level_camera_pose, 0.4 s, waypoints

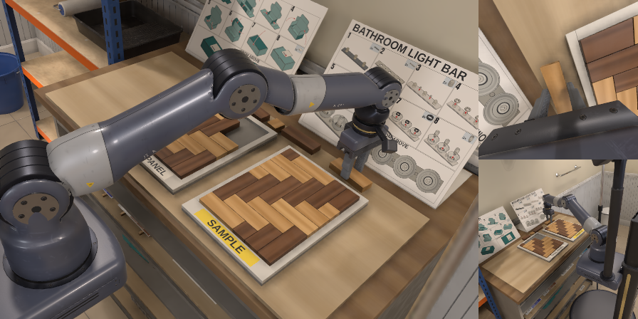R 325 703 814, -1 100 0, -80 -1 -60, 37. Base. Camera 741, 5 65 76, 100 -8 0
R581676453499600500420499440037 B500500500

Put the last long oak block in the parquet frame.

R581675453499600500420500440001
